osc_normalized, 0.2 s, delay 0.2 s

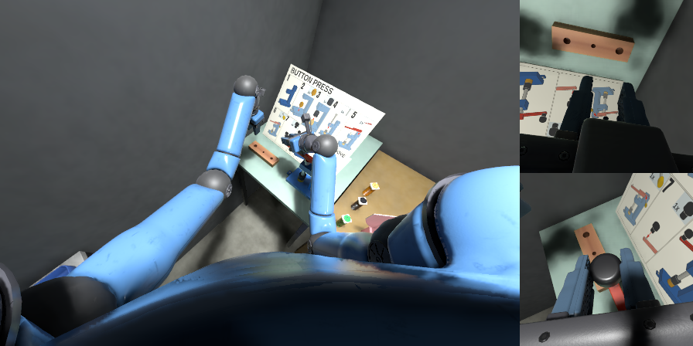R 579 -216 228, 74 26 -61, 33 -94 0, 31. L 648 -78 241, 18 -10 -98, 78 62 8, 30. Base. Camera 96 -11 800, 50 -9 -86, -17 -99 0

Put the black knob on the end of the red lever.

[0.000, 0.000, 0.000, 0.000, 0.000, 0.000, 0.09, 0.000, 0.000, 0.000, 0.000, 0.000, 0.000, 0.36, 0.000, 0.000, 0.000]
